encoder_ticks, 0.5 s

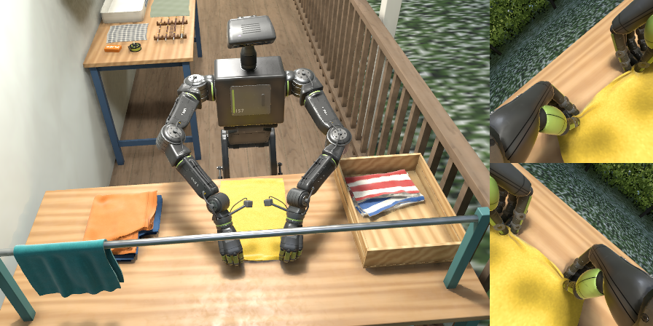R joints 89 19 -119 63 74 -29 53, 660 -86 818, 2 12 -99, 98 21 4, 1, tips 15 37 125, 22 54 127, 3 51 127, -13 48 121, -27 49 110. L joints 75 21 -91 62 59 -42 44, 660 72 818, 1 -13 -99, -98 20 -4, 0, tips 15 -37 125, 21 -53 126, 4 -51 127, -12 -48 122, -28 -49 109. Torso joints 393. Base. Camera 1617 -79 2119, -75 2 -66, 6 100 -3
3056,2264,696,2767,2887,1724,2651,1,15,37,125,22,54,127,3,51,127,-13,48,121,-27,49,110,2897,2284,1018,2757,2718,1567,2552,0,15,-37,125,21,-53,126,4,-51,127,-12,-48,122,-28,-49,109,393,0,0,2048

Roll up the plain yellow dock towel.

3050,2262,694,2762,2889,1724,2647,0,21,78,102,19,27,114,5,37,119,-13,47,121,-27,49,110,2893,2283,1016,2754,2718,1568,2552,0,21,-81,101,19,-28,114,5,-39,119,-12,-47,122,-28,-50,109,392,0,0,2048
